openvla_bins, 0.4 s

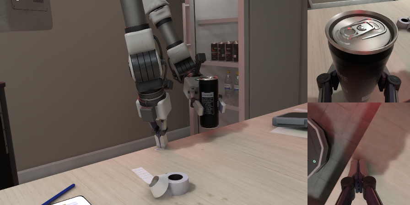R 21 101 911, 19 86 48, 91 4 -42, 0. L 155 15 943, 23 55 -80, -97 11 -21, 50. Camera 311, -6 -97 -21

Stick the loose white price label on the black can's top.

122 130 120 132 189 140 0 128 129 126 128 128 128 112
